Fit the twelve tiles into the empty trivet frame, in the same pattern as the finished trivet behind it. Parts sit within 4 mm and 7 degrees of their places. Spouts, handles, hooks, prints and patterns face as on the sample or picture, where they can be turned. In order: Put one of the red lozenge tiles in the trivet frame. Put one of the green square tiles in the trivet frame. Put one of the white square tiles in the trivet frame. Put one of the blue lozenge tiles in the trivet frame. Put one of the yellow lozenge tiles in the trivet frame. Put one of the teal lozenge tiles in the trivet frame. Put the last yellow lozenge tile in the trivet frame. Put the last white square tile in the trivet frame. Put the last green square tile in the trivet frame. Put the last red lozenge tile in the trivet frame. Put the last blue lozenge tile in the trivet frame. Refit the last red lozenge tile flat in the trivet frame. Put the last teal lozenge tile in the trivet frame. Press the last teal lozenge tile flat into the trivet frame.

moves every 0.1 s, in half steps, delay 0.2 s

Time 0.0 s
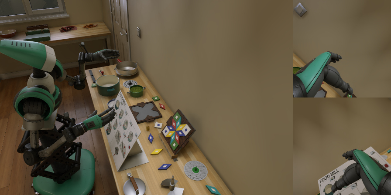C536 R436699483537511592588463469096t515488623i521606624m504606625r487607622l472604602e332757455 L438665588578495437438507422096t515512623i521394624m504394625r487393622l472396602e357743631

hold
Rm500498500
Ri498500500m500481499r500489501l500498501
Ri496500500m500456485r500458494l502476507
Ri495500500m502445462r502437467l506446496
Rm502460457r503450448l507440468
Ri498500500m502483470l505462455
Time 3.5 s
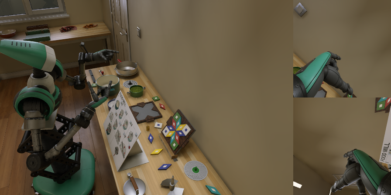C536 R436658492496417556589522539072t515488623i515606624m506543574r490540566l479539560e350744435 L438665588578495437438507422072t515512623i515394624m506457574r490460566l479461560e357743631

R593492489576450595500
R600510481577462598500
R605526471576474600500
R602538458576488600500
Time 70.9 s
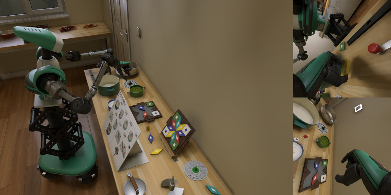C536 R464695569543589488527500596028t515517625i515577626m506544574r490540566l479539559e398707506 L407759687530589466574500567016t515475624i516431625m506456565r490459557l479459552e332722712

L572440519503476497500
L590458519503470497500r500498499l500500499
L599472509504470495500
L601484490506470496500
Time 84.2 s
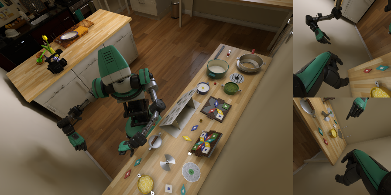C555 R341735315479589461588500452028t515517625i515577626m506544574r490540566l479539559e294746393 L424734303483588456593500464031t515485624i515421625m506457574r490460566l479461560e477727382

L500588500
L500602500
L500612500
L498614501
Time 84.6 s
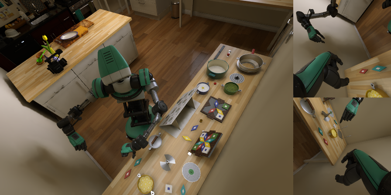C555 R341735315479589461588500452028t515517625i515577626m506544574r490540566l479539559e294746393 L424749303483588456593500464031t515485624i515421625m506457574r490460566l479461560e480737383

L498616501e511554517
L498616501
L500616500
L498614501
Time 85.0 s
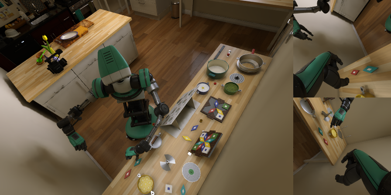C555 R341735315479589461588500452028t515517625i515577626m506544574r490540566l479539559e294746393 L423773304483588456593500464031t515485624i515421625m506457574r490460566l479461560e483750386

L500602500
L500588500
L500568500
L500552500502500499500
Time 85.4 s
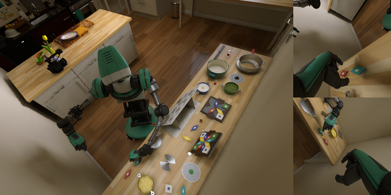C555 R341735315479589461588500452028t515517625i515577626m506544574r490540566l479539559e294746393 L423795304483588456593501464031t515485624i515421625m506457574r490460566l479461560e482759390

L500528500
hold
hold
hold
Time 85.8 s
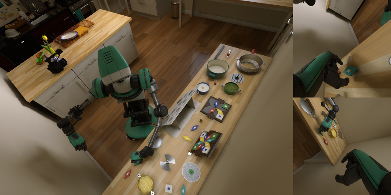C555 R341735315479589461588500452028t515517625i515577626m506544574r490540566l479539559e294746393 L423805304483589457593500464031t515485624i515421625m506457574r490460566l479461560e480763391

hold
L502506499
L502514496498500501500
L501522497
L499522498t500496500i500503500
L500518500
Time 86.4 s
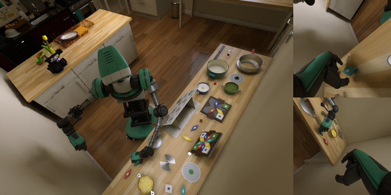C555 R341735315479589461588500452028t515517625i515577626m506544574r490540566l479539559e294746393 L424806303483588456593500464031t515485624i515421625m506457574r490460566l479461560e479763391

L500512500t500491499i500507499m500500498r500500498l500500499
Lt500499500i500501500m499500500r500501500l500499500
Lt500495499i500505499m500500499r500500499l500500499
Lt500502500i500499500m500500501r500500501l500500501
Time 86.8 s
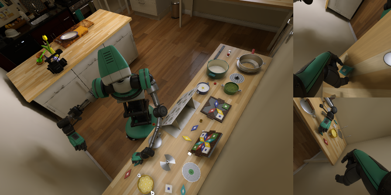C555 R341735315479589461588500452028t515517625i515577626m506544574r490540566l479539559e294746393 L423810303483588456593501464024t515480624i515425625m506457574r490460566l479461559e478764391

Lt500497500i500504500
Lt500497501i500508501
hold
Lt500501500i499500500
Lt500494498i500503498m500500499r500500499l500500499
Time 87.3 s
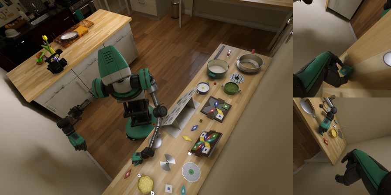C555 R341735315479589461588500452028t515517625i515577626m506544574r490540566l479539559e294746393 L423810303483588456593501464019t515477624i515430625m506457574r490460566l479461560e478764391

Lt501488497i502509497m500500497r500500497l501500497
Lt501485497i502513497
Lm500500497r500500497l501499497
L498496501i502514497m500500497r500500497l501500497
L498488501m500500497r500500497l500500498
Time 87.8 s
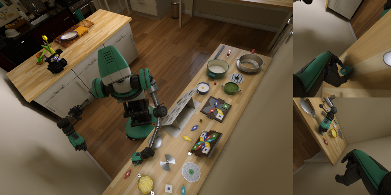C555 R341735315479589461588500452028t515517625i515577626m506544574r490540566l479539559e294746393 L423810303483588456593501464017t515475624i516431625m506457572r490460564l479461558e478764391

L500478500m500500497r500500497l500500498
L503470501
L501462502t501486497i501513497m500500497r500499497l500499498e511484495
L501452502e513480494
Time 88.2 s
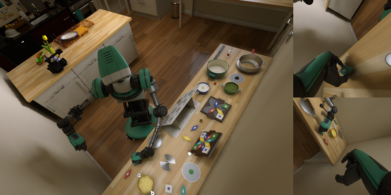C555 R341735315479589461588500452028t515517625i515577626m506544574r490540566l479539559e294746393 L423808303483588456593501464016t515475624i516431625m506457568r490460560l479460555e479764391

L500436500501502502500m500500497l500499498e510476491
L501424502502502503500e508474490
L500406500501502504500t501487497i501514496m500499498r500499499e508468487
L501396502501500504500
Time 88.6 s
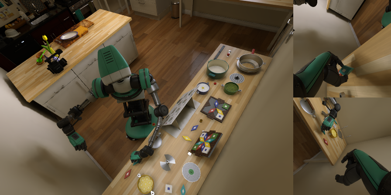C555 R341735315479589461588500452028t515517625i515577626m506544574r490540566l479539559e294746393 L424799303482588456593501464016t515475624i516431625m506456565r490459558l479459552e481760390

L501390502503500505500
L503388501503502505500r499499499l500499499
L500388500503502505500
L500390500502502506500
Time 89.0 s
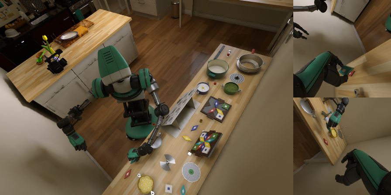C555 R341735315479589461588500452028t515517625i515577626m506544574r490540566l479539559e294746393 L424778303479588457593504464017t515475624i515431625m506456563r490458557l478459552e483753387

L499388503
L501390502502502503500
L501398502502502503500
L500410500501502504500e484440491
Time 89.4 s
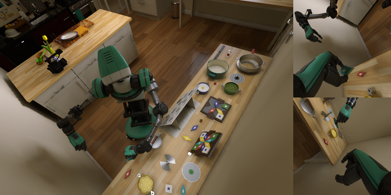C555 R341735315479589461588500452028t515517625i515577626m506544574r490540566l479539559e294746393 L424756303476588459592508462017t515475624i515431625m506455563r490458556l478458551e481743384

L501428502501500504500e491450494
L501444502
L500466500
L500484500
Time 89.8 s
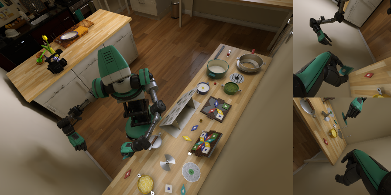C555 R341735315479589461588500452028t515517625i515577626m506544574r490540566l479539559e294746393 L424737303473588460592511462017t515475624i515431625m506455563r490458556l478458551e477731382

hold
hold
hold
B500501502
